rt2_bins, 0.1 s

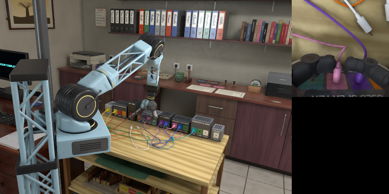R 581 555 844, -10 7 -99, -73 67 12, 12, tips 0 -19 158, 30 121 160, 0 16 160, -30 122 159. Base. Camera -9 -986 1565, 33 89 -31, 94 -34 4

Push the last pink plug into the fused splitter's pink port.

0 128 128 128 128 128 128 250 128 128 128 128 128 128 128 128 128 128 129 127 128 128 128
